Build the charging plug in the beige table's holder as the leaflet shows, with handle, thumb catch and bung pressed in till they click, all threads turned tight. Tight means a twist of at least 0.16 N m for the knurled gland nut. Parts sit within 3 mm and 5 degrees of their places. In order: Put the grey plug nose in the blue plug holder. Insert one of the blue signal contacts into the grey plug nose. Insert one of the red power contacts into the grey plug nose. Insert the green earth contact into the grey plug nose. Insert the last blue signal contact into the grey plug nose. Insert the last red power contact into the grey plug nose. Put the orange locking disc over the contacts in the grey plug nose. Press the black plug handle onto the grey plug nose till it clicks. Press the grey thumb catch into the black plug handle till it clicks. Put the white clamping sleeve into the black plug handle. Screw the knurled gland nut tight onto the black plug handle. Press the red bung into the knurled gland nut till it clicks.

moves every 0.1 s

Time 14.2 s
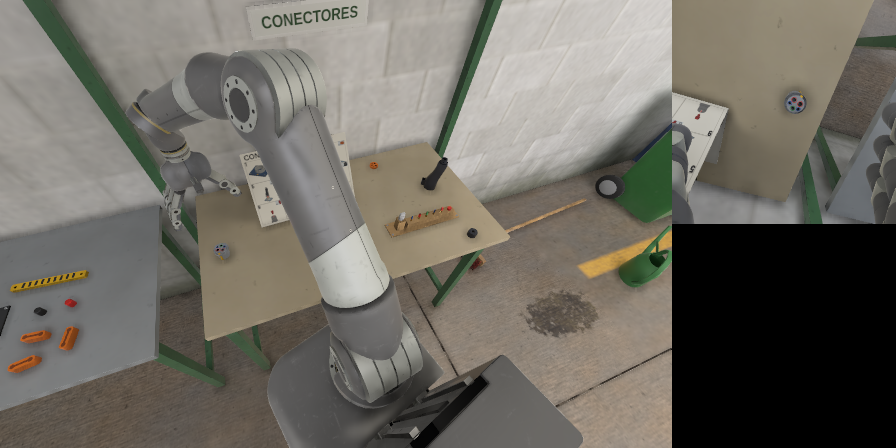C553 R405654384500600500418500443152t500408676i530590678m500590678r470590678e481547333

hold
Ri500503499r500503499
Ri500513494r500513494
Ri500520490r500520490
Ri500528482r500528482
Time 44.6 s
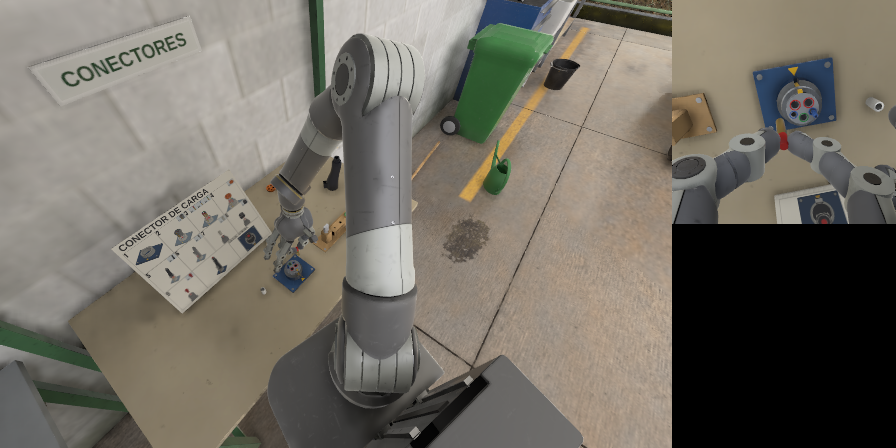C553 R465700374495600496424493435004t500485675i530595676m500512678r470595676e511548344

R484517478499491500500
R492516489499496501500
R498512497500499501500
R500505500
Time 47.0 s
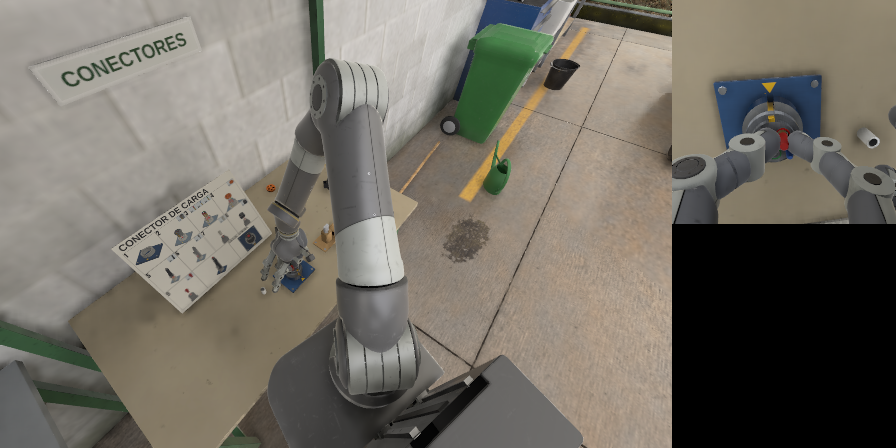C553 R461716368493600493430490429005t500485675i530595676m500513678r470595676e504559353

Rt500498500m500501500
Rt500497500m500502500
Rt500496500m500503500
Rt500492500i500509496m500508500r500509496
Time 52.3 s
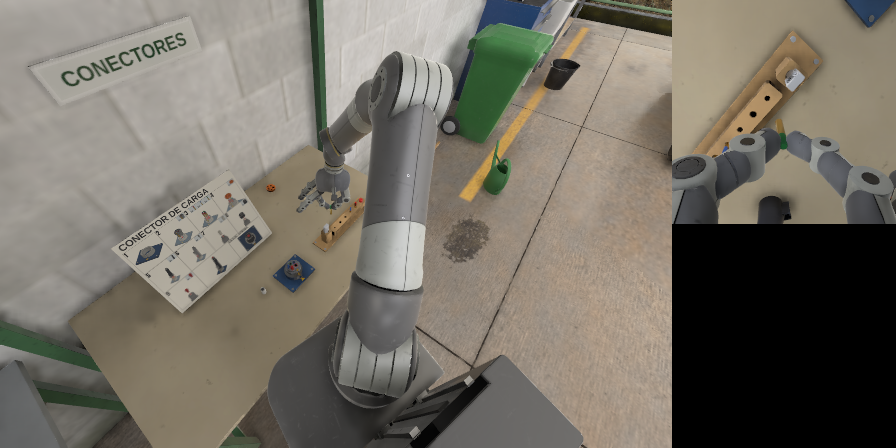C553 R492693415492600501400492500002t500485675i530607670m500511678r470606670e525555350

R465499458499501500500i500494504r500492505
R465504457i500495503r500493503
R466507457i500499501
R466510456500501500500
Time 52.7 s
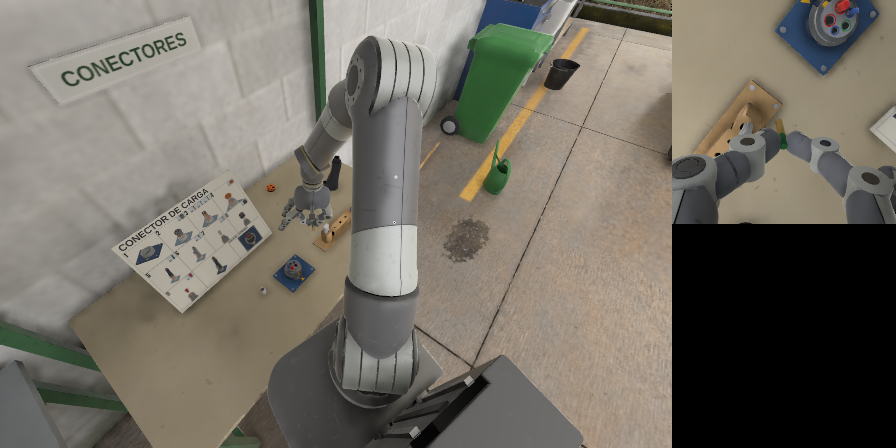C553 R477694396493600500400493501002t500485675i530601674m500511678r470597675e516548344

R465513456i500501499r500497501
R466515457499501500500i500504497
R471516463
R477517471i500499500
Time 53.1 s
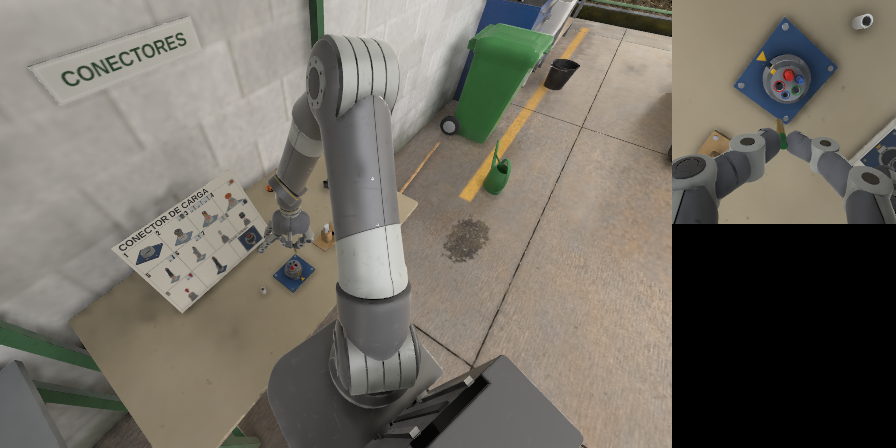C553 R462701378493600500400493503002t500485675i530605672m500511678r470595676e503547341

R486517482
R494515493
R499509499i500495502
R500503501
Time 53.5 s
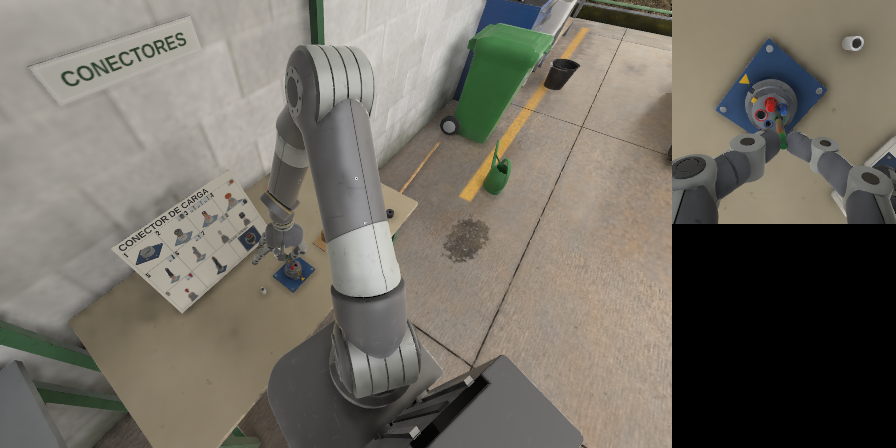C553 R458707373493600500400493503002t500485675i530601674m500511678r470595676e497550343

Ri500495502
Ri500496502
R500500500500500501500
R501501500501500503500
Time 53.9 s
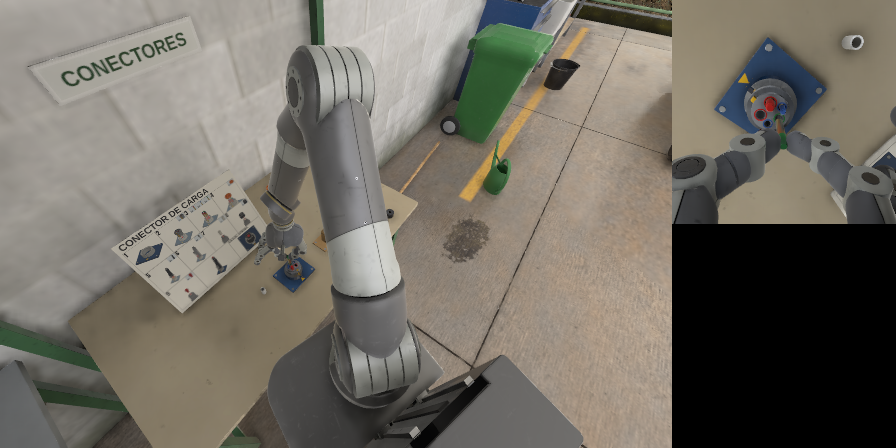C553 R458707373492600500400492503002t500485675i530596676m500511678r470595676e497550344

R502502499501500504500
R501503499500500503500
R500504500
R500504501
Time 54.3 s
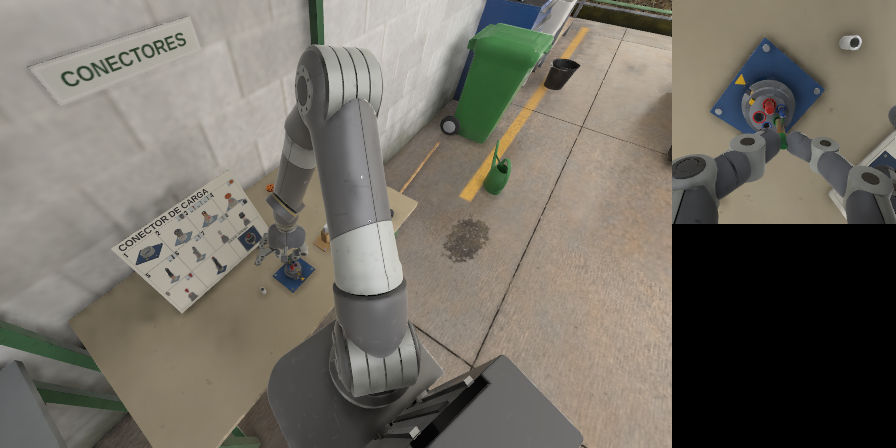C553 R458708373488599501401488503002t500485675i530595676m500511678r470595676e500551345

R500505500
R500510500
R500515500
R500516500
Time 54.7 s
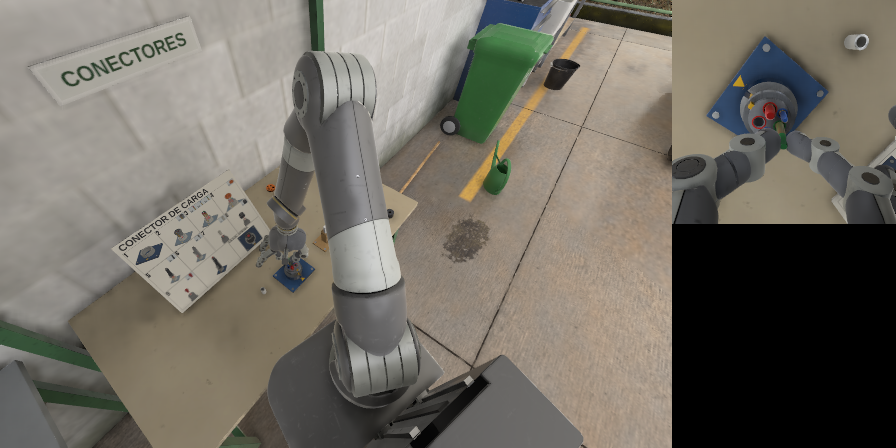C553 R458713373488599500401488503002t500485675i530595676m500511678r470595676e498554348

R500512500
R500506499
hold
hold
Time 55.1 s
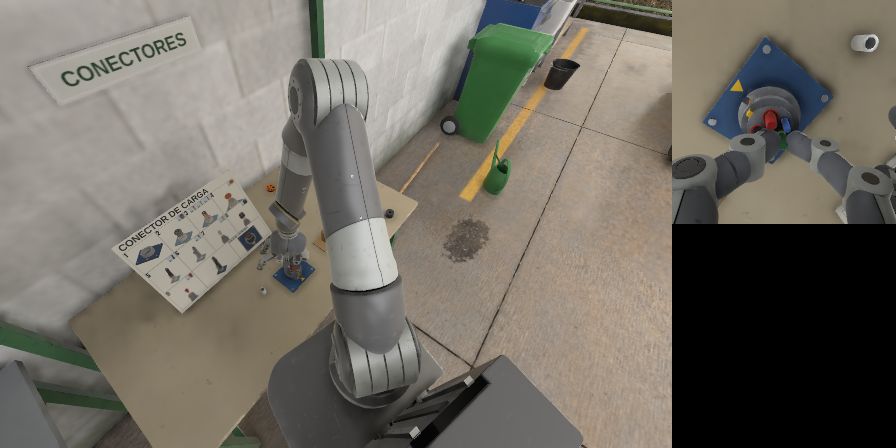C553 R458716373488599500401488503002t500485675i530595676m500511678r470595676e496556349

hold
Rt500504498m500493497
Rt500499500m500499500
Rt500499500m500501500
Rt500498500m500503500
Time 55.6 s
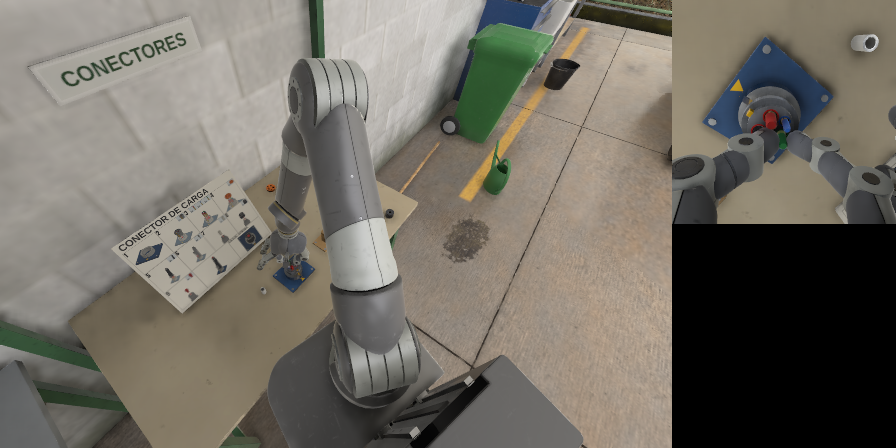C553 R458716373488599501401488503005t500484676i530595676m500512678r470595676e496556349

Rt500497500m500504500
Rt500492500i500509496m500509500r500509496
Rt500492500i500517491r500519490
Rt500492500i500522486r500520489
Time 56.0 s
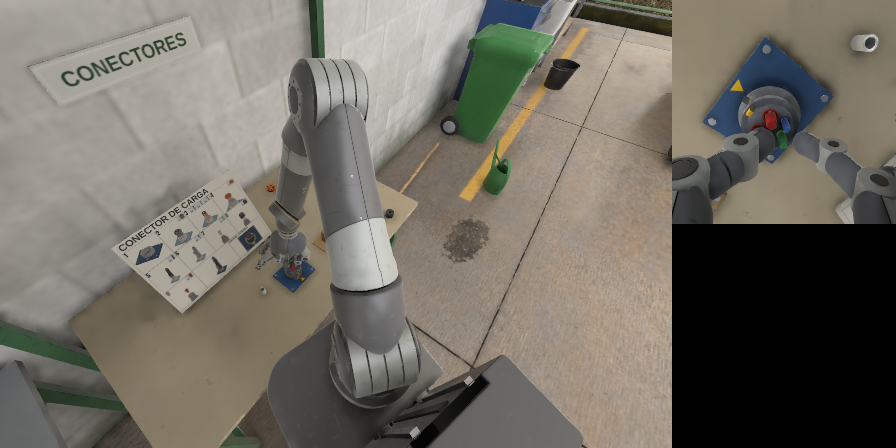C553 R458716373488599501401488503017t500479675i530603673m500519678r470603672e496556349

Rt500493501i500519487r500518488
Ri500513490r500513490
R500496500t500495501i500508493
R500489500r500505495
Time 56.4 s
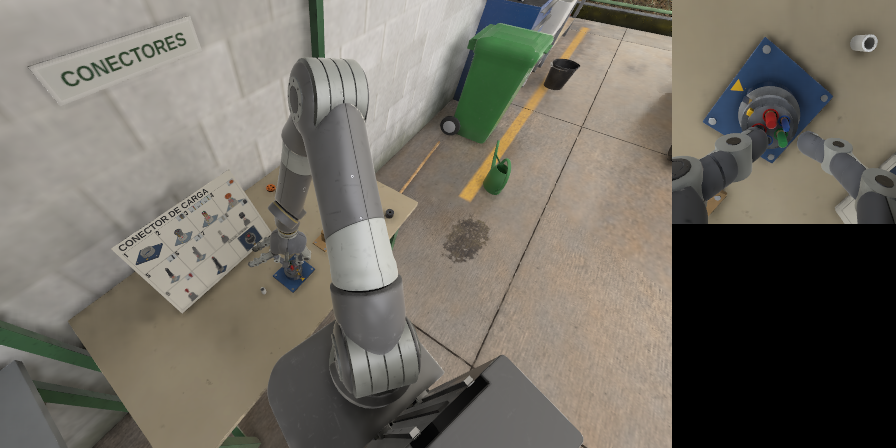C553 R458715373488599501401488503025t500473676i530621661m500522678r470622660e497555349

R502483503500501500500t500501500i500505496r500503497
R506481506t500503500i500503497
R514482515500502500500t500504500
R524485526500504500500i500505496
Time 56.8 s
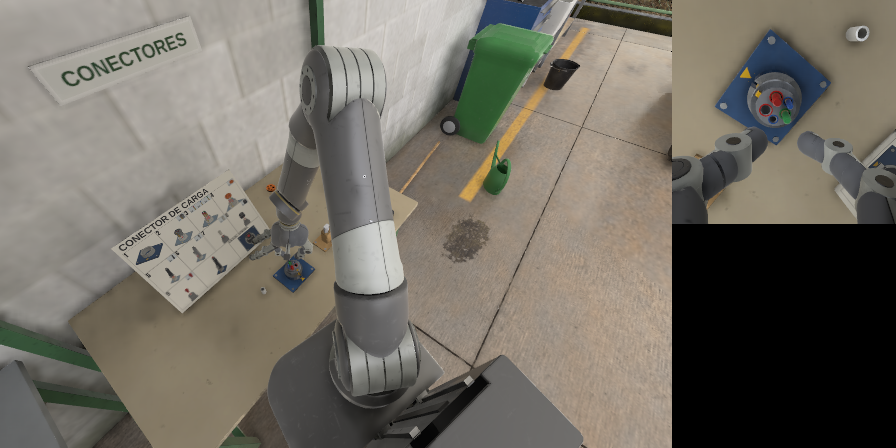C553 R462707376489599501401488505025t500474676i530619662m500522678r470624657e503551346

R531487534500506499500i500505496
R535489537499507499500
R537491537499507499500i500504496
R538494538500507499500i500502498
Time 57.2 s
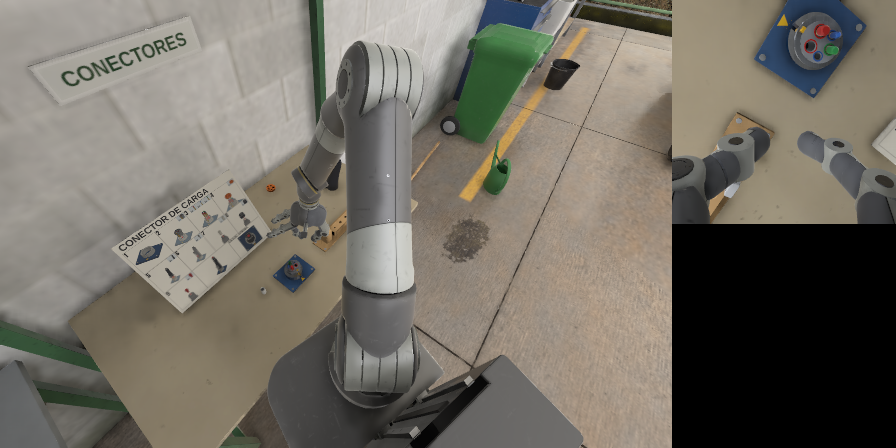C553 R477702392490599501402490515023t500476676i530624658m500522678r470624657e515551347

R537496539500508499500
R535498540500508499500
R534502540500507499500
R533506541500507499500
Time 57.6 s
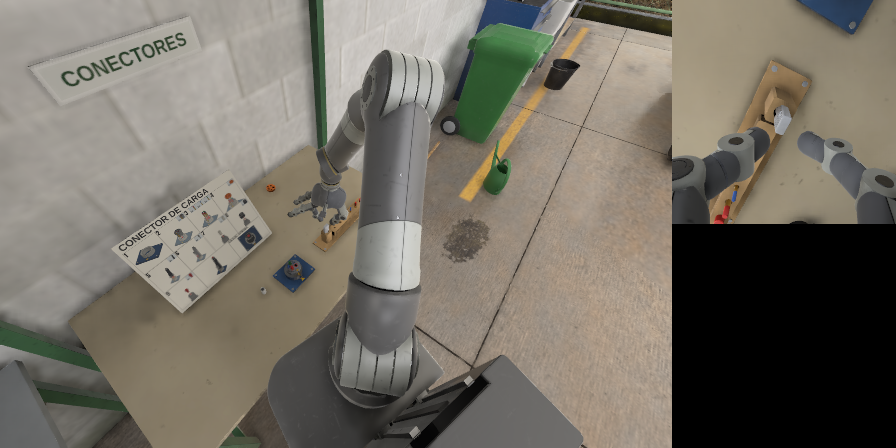C553 R493702410491600502404491526023t500476676i530625657m500522678r470624657e524556351

R532509541500507499500
R531512542501507499500
R530515541501507499500
R529518539500506499500
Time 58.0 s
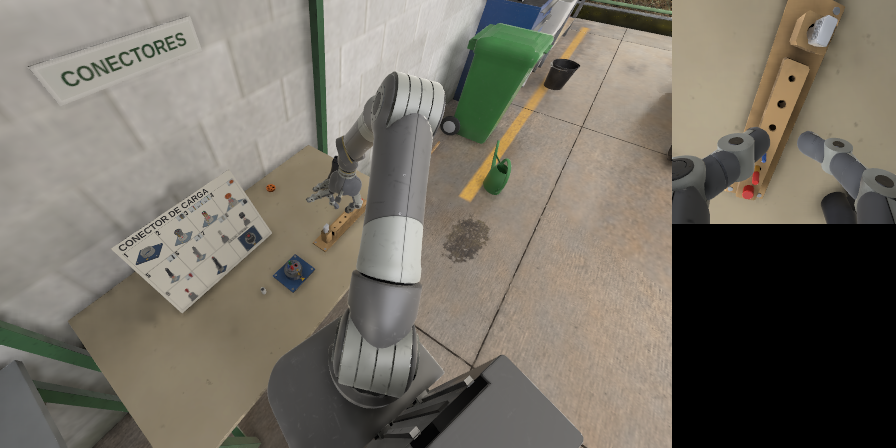C553 R507707429493600502407492536023t500476676i530625657m500522678r470624657e529568359

R523520531500505499500
R515522519501503500500
R506521509
R502520503
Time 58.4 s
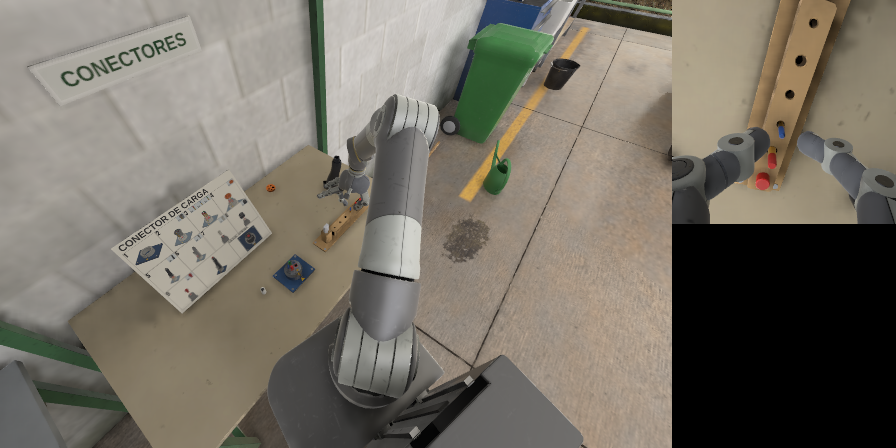C553 R514716438493600502409492541023t500476676i530625657m500522678r470624657e531580365

R500515501501500499500
R499507500
hold
hold
